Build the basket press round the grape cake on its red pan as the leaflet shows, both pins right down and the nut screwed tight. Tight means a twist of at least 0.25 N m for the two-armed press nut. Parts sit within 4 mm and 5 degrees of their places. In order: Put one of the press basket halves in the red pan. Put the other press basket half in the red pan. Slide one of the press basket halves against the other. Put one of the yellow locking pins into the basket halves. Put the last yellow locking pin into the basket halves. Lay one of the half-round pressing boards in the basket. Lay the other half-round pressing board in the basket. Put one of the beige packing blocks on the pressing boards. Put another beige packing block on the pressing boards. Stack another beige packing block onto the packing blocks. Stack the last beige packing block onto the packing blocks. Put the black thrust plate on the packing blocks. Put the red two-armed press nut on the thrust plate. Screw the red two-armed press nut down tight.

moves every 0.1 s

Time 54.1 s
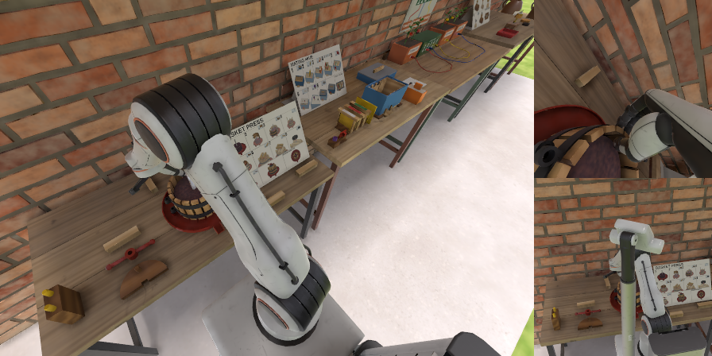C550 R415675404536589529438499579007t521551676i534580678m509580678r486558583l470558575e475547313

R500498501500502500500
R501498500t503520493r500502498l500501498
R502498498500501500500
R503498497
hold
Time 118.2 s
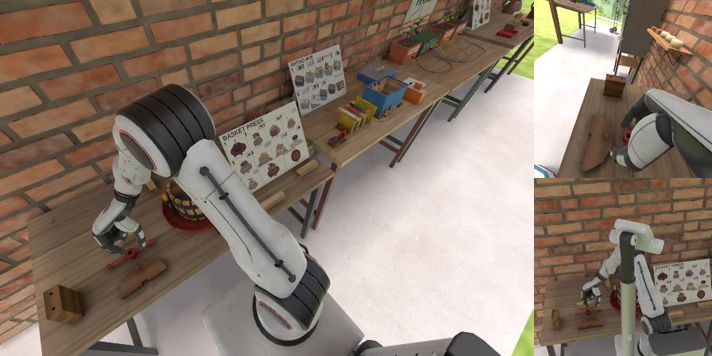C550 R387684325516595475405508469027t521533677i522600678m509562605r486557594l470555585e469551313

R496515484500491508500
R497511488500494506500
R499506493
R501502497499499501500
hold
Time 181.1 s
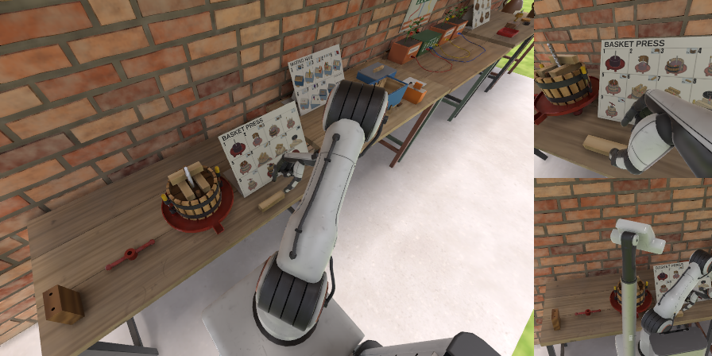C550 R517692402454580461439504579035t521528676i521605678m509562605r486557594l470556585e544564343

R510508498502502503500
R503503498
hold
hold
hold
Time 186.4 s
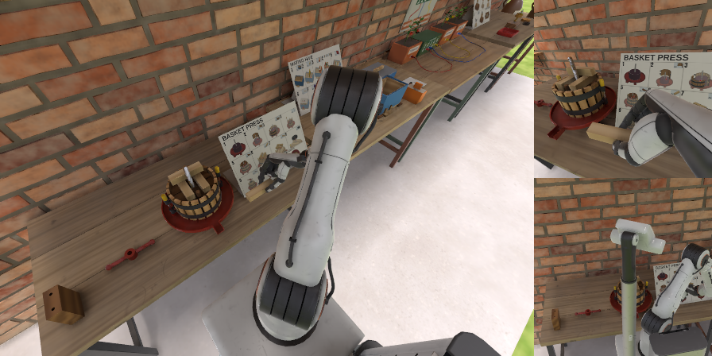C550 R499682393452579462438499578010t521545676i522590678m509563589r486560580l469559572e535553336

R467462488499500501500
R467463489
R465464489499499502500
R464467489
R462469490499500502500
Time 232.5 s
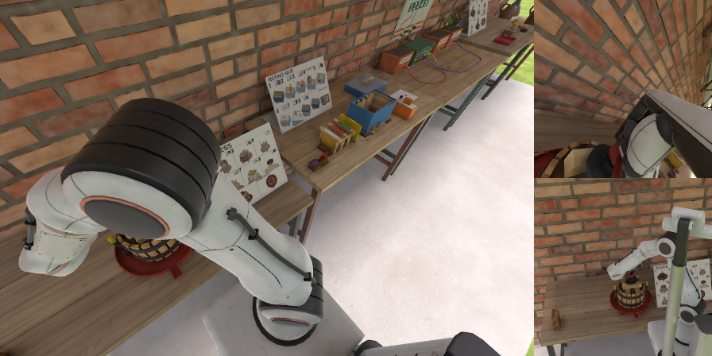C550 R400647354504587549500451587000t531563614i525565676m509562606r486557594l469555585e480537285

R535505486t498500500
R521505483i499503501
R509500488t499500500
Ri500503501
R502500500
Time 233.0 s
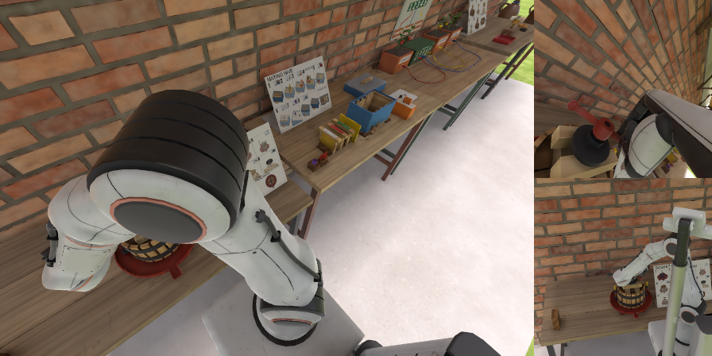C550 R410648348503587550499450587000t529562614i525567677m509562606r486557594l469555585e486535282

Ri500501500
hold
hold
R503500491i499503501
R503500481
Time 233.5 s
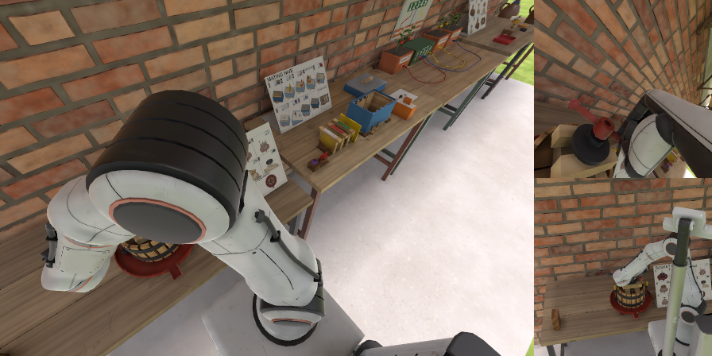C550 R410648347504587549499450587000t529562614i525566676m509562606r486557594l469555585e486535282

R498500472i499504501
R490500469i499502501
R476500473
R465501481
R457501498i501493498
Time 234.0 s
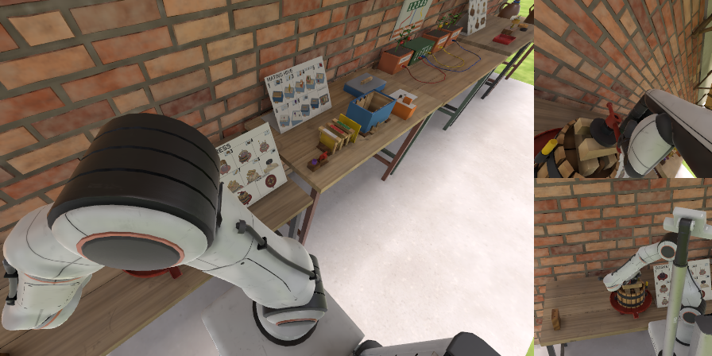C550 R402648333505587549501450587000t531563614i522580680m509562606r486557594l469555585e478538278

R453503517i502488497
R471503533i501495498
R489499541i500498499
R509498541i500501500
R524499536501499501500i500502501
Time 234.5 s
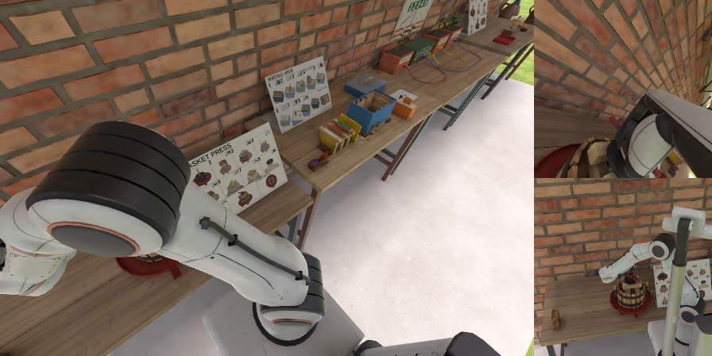C550 R390649348505587549499451587000t529562614i525563675m509562606r486557594l469555585e471542283

R538499523i500503501
R543498505i499503501
R549504488t498501500i499503501
R539506474t499499500i499503501
R516504463t499500500
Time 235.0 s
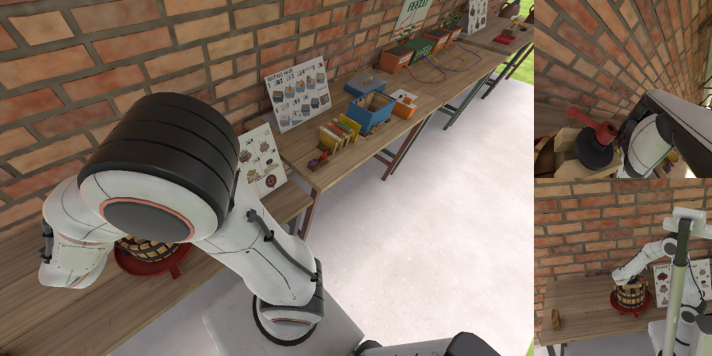C550 R409649347503587549499451587000t530563614i524568677m509562606r486557594l469555585e484536282

R497501459
R479501466i500498499
R466500477i500497499
R458501495t500499500i501494498
R452502513t499498501i502491498
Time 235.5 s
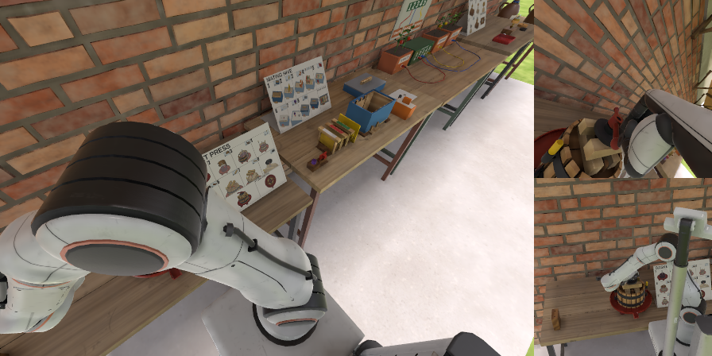C550 R397649333505587550500450587000t530563614i523573678m509562606r486557594l469555585e474540278

R467503531i501491497
R486500540i500497499
R506499541i500498500
R522499536
R536498524t500501500
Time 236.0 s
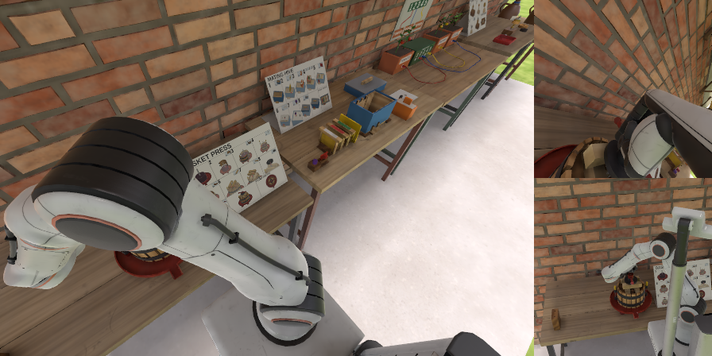C550 R393650351505587549499451587000t530562614i525564676m509562606r486557594l469555585e472541284

R544498508i499504501
R549503490t498501500
R541506476t498499501
R519504464i500502501
R500501458t499500500
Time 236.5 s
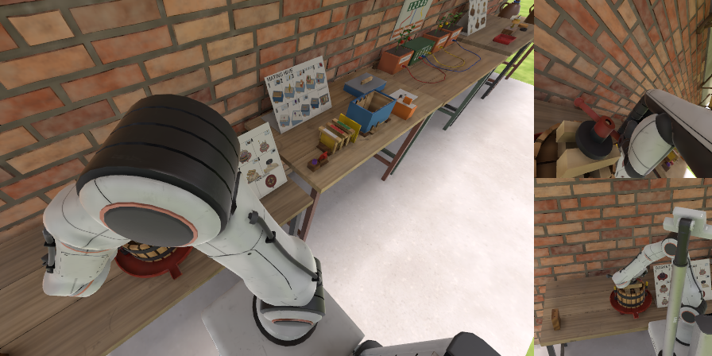C550 R409650344503587550499450587000t530563614i525567677m509562606r486557594l469555585e484536281

R484501464
R474501475
R472501487
R472502495i501494498
R482503501i501493498
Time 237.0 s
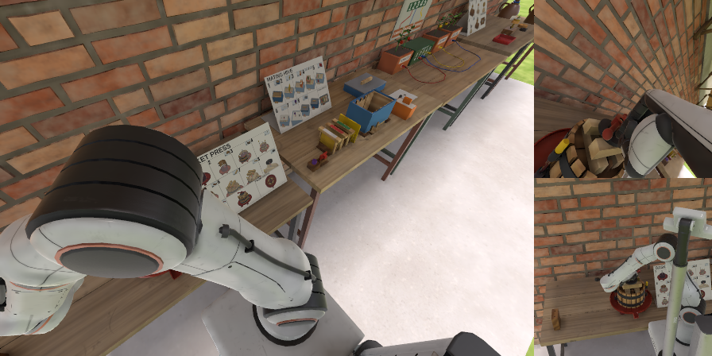C550 R398651332505587550500450587000t530563614i525569677m509562606r486557594l469555585e475540277

hold
Ri500501500
hold
hold
R499498500500500501500
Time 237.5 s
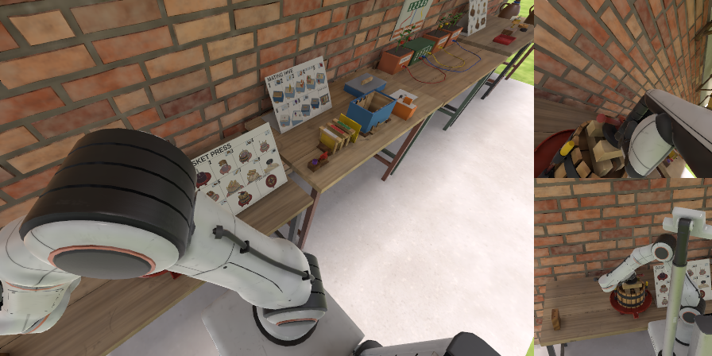C550 R397651332504587550499450587000t529562614i525565676m509562606r486557594l469555585e474540277

R497498501
R496498502
R496499503
R497499503
R497500502
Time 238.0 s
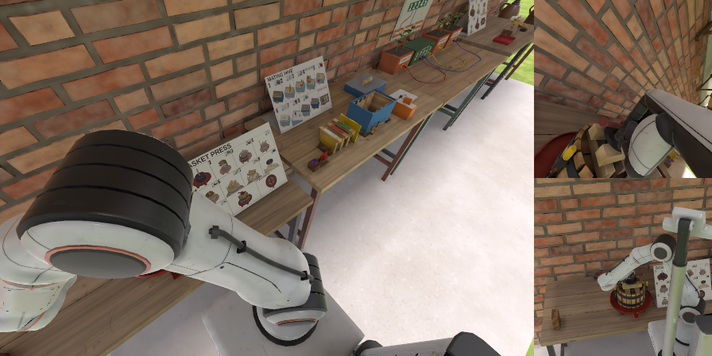C550 R395650333504587550499450587000t529562614i525565676m509562606r486557594l469555585e473541277

R496500502i499502501
R496499503
R497499504
R497499504i500502501
R497499504
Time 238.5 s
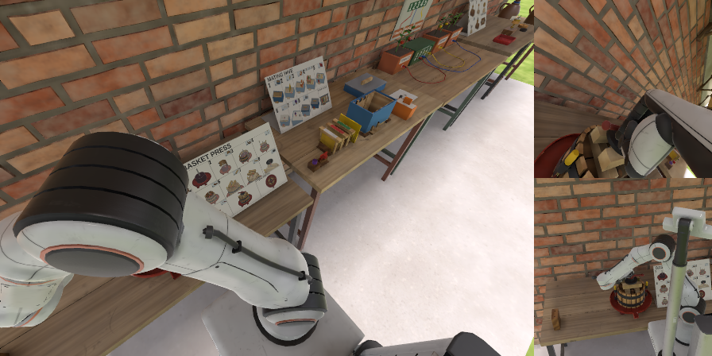C550 R392650334504587550499450587000t529563614i525566676m509562606r486557594l469555585e471542278

R497499504
R497499505
R497499505
R497499505i499504501
R498499505i499505502
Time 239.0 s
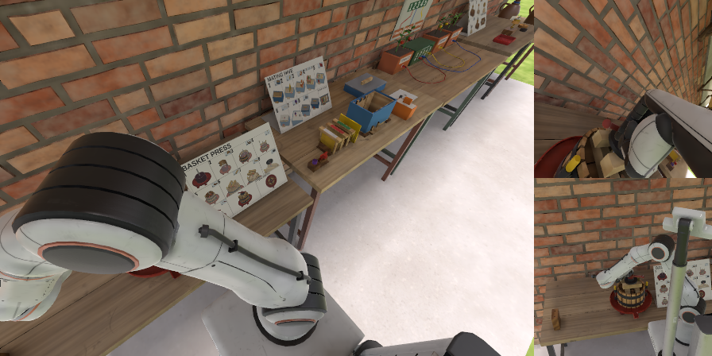C550 R390650337504587550499450587000t529562614i525564676m509562606r486557594l469555585e470542279

R498499505
R498499506
R498499507
R498499507i498510503
R499499507i498511504
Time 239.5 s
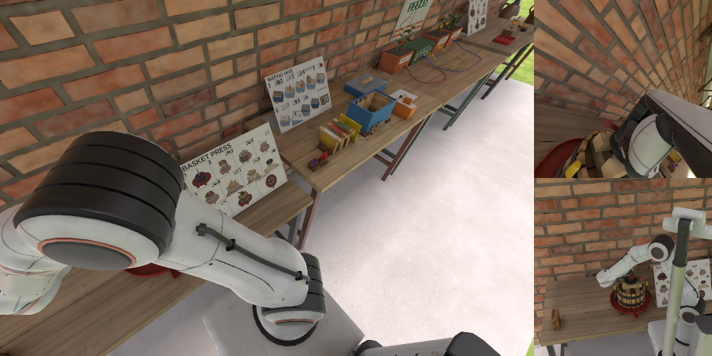C550 R389650339504587550499450587000t529563614i526561674m509562606r486557594l469555585e469543280

R499499508i497513505
R499499508500500501500i497515505
R501499499500500500500i497516505
Ri497515505
Ri497513504
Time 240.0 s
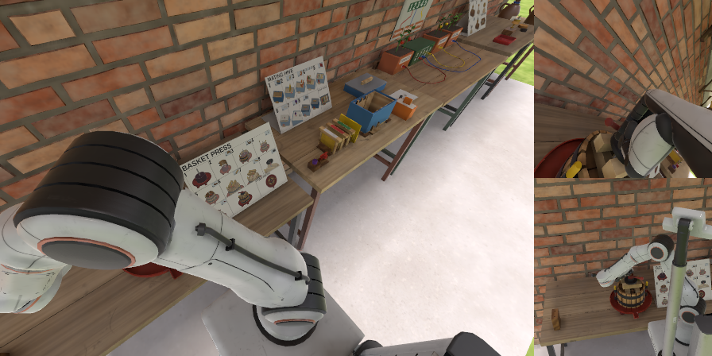C550 R389651339504587549499451587000t529562614i525565676m509562606r486557594l469555585e469543280

Ri497514504
Ri497515504
hold
R502498501500500501500i497515504
R505496497500501501500i497515504
R507491495i497515504
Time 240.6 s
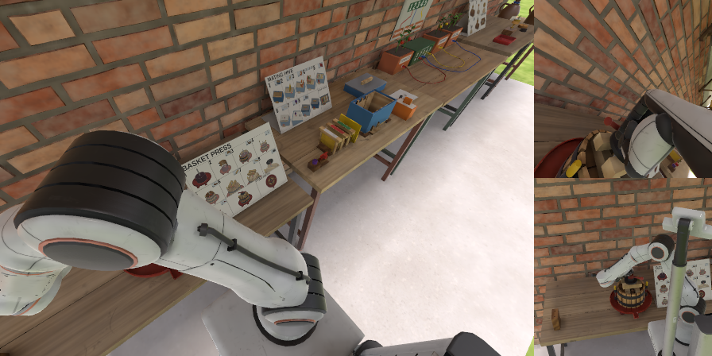C550 R389650338504587549499451587000t529563614i524570677m509562606r486557594l469555585e470542279

R505482496i497514504
R505475498i498510502
R509470497i498510502
R516470494i501495499
R524471490i502489498
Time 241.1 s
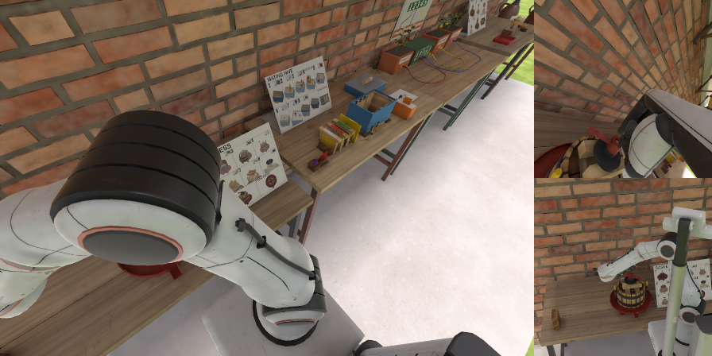C550 R395636335503587549500451587000t529563614i523580680m509562606r486557594l469555585e480537279

R527474488i502490498
R526478488i501492498
R522482490i500496499
R517488494
R511492497
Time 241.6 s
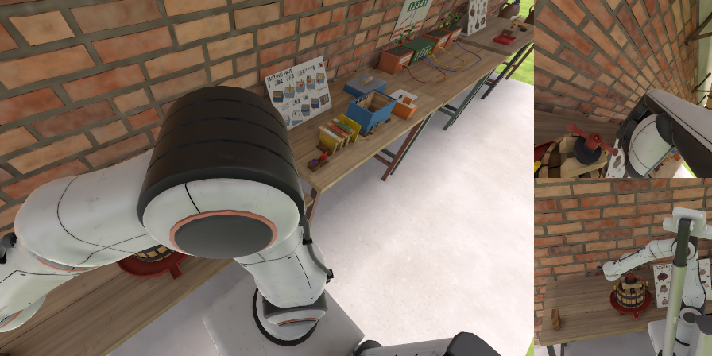C550 R406626330503587549500451587000t529563614i524568677m509562606r486557594l469555585e496532278

hold
hold
hold
hold
Rt500500501i500502500
Rt500499519i499518505m499501510r500499504
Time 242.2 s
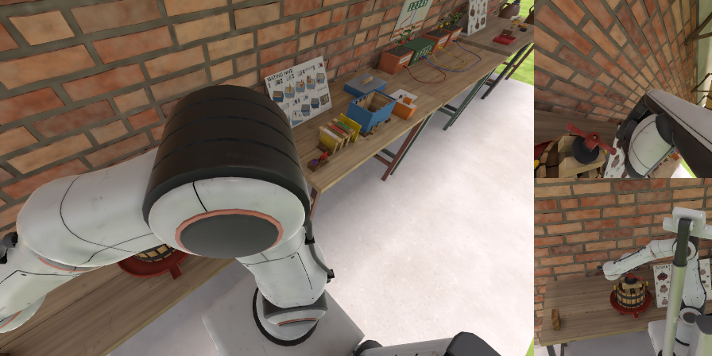C550 R406626330504587549500451587000t529563614i524568677m509562606r486557594l469555585e497532278

Rt497481550i500545506m498513542r500498527l501497514
Rt493443560i503560503m497552566r497529566l499508548
Rt493427541i504559496m498582558r496578573l494550568
Rt495440513m499573529r497583549l489589547
Rt499473499i504523495m500539506r500559514l495576516
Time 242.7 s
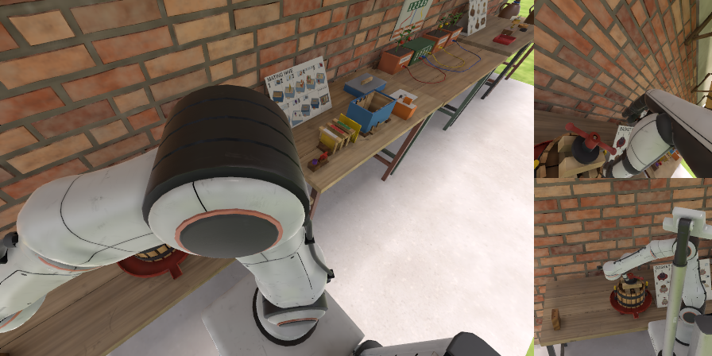C550 R406626330504587549500451587123t522494677i527640679m506637678r482621674l464600655e497532278

Rt500490498m500513499r501527499l497540494
Ri502503499m500504500r500514498l500515493
Rl499509495
Rl499508496
Rl499507496
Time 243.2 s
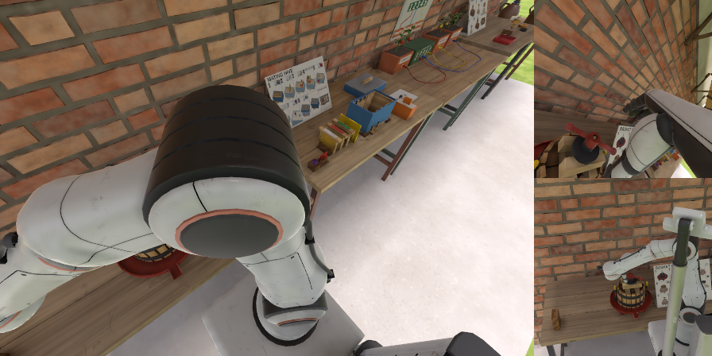C550 R406626330504587549500451587137t522484675i530648677m506650678r482650673l461643648e497532278

hold
Rl499504498
hold
hold
hold
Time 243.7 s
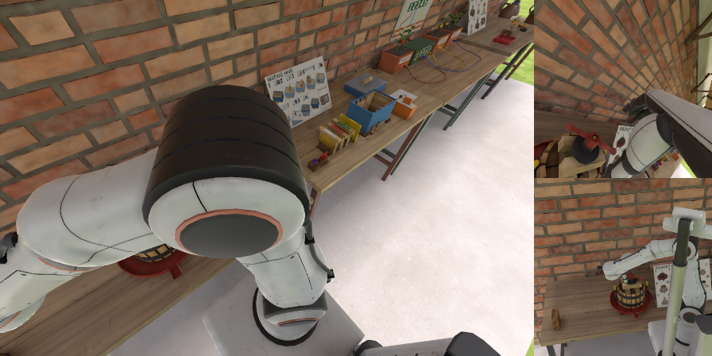C550 R406626330504587549500451587137t522484675i530648677m506650678r482650672l460647646e496532278

hold
hold
hold
hold
hold
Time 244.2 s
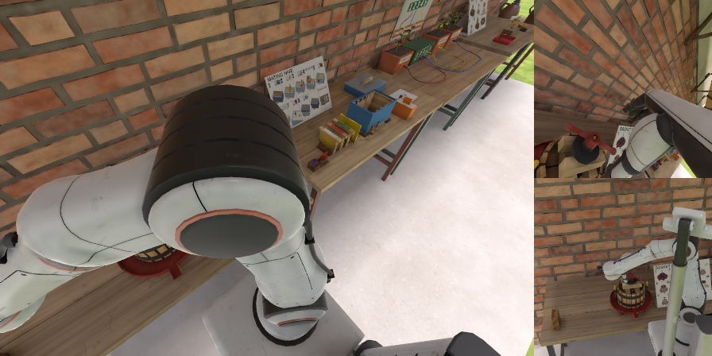C550 R406626330504587549500451587137t522484675i530648677m506650678r482650672l460647646e496532278

hold
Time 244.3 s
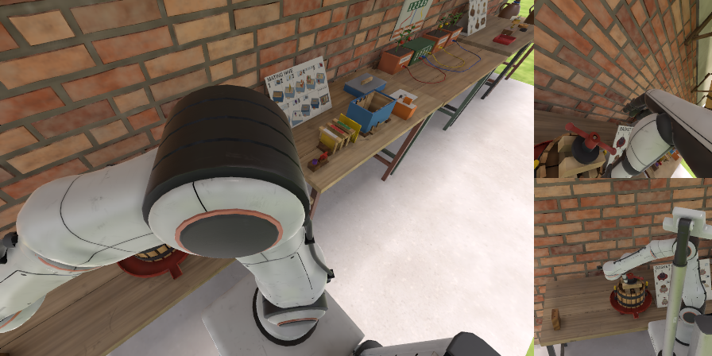C550 R406626330504587549500451587137t522484675i530648677m506650678r482650672l460647646e496532278

hold
hold
hold
hold
hold
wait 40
done
